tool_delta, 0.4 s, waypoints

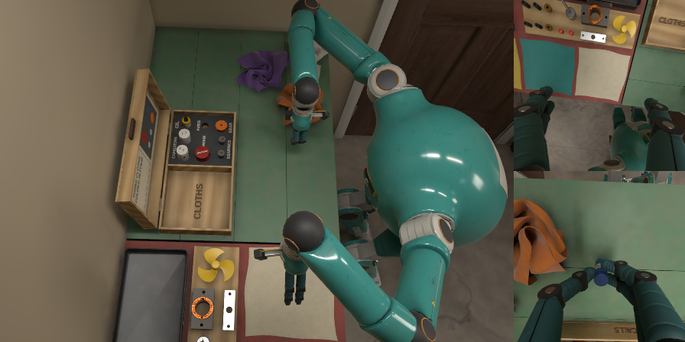R 176 1298 759, 0 100 0, 7 0 -100, 8, tips 0 -14 145, 12 10 146, -12 14 147. L 114 1031 271, 0 100 0, -7 0 100, 126, tips 0 75 145, 12 -74 147, -12 -74 147. Base. Camera 2126, 4 90 44, 100 -4 0

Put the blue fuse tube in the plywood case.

R461491455500500500492t500510496i500494497m500491496 L500500500 B500500500
